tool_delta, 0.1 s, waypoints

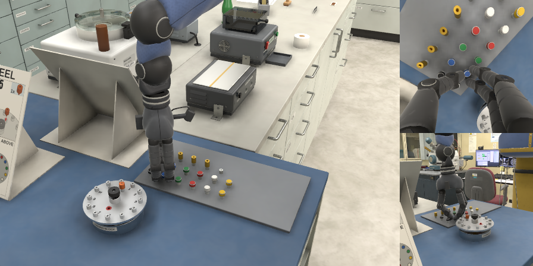R -93 626 788, 2 100 -10, 18 -10 -98, 4, tips 0 -15 177, 15 15 179, -15 9 177. Base. Camera 659, 0 55 84, 100 0 0

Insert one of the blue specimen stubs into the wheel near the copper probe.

R500500500500500499496t500503499i500496498m500501501 B500500500
